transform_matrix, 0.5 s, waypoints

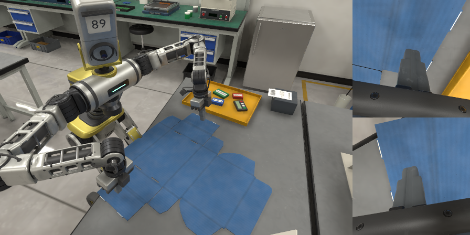R 356 -281 43, -13 0 -99, 0 100 0, 0. L 408 218 43, 18 0 -98, 0 100 0, 0. Base. Camera 752 -517 702, -43 64 -64, 83 56 1
right matrix: -0.991 0.000 -0.132 0.356 0.000 1.000 -0.001 -0.281 0.132 -0.001 -0.991 0.043; gripper: 0.000
left matrix: -0.985 0.002 0.175 0.408 0.002 1.000 0.000 0.218 -0.175 0.000 -0.985 0.043; gripper: 0.000
base: 0.000 0.000 0.000

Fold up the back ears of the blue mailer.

right matrix: -0.991 0.000 -0.134 0.356 0.000 1.000 -0.001 -0.281 0.134 -0.001 -0.991 0.011
left matrix: -0.985 0.002 0.174 0.407 0.002 1.000 0.000 0.219 -0.174 0.000 -0.985 0.011
